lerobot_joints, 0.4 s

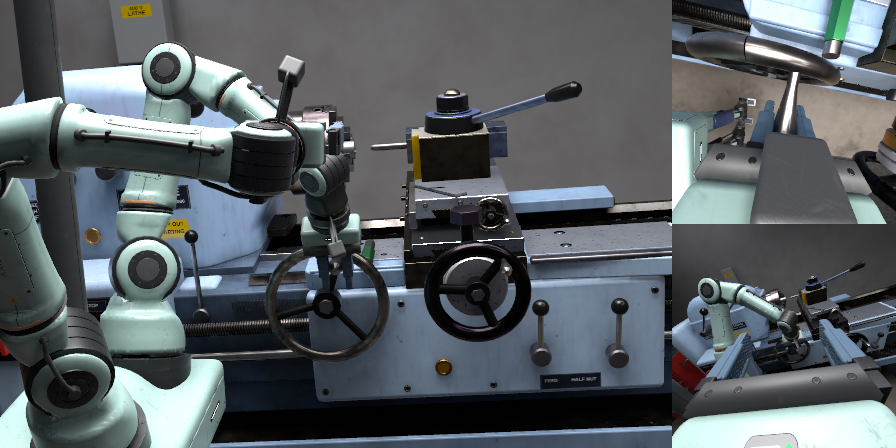R joints -27 -10 -25 110 63 81 83, 287 -67 1309, 3 100 -7, 99 -4 -9, 94. L joints 23 2 30 128 -48 63 126, 282 273 990, -1 35 -94, 100 1 -1, 28. Torso joints 341. Camera 452 -1194 1510, -11 96 -27, 99 8 -9
{"right_j1.pos": -27.2, "right_j2.pos": -10.4, "right_j3.pos": -25.4, "right_j4.pos": 109.7, "right_j5.pos": 62.7, "right_j6.pos": 81.0, "right_j7.pos": 83.5, "right_grip.pos": 100, "left_j1.pos": 22.8, "left_j2.pos": 2.3, "left_j3.pos": 29.9, "left_j4.pos": 128.3, "left_j5.pos": -48.4, "left_j6.pos": 62.5, "left_j7.pos": 125.9, "left_grip.pos": 30, "t1.pos": 340.6}

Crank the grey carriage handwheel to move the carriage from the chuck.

{"right_j1.pos": -27.3, "right_j2.pos": -10.3, "right_j3.pos": -25.3, "right_j4.pos": 109.6, "right_j5.pos": 62.7, "right_j6.pos": 81.0, "right_j7.pos": 83.5, "right_grip.pos": 100, "left_j1.pos": 24.4, "left_j2.pos": 21.5, "left_j3.pos": 28.1, "left_j4.pos": 125.1, "left_j5.pos": -73.7, "left_j6.pos": 53.0, "left_j7.pos": 147.9, "left_grip.pos": 25, "t1.pos": 340.4}
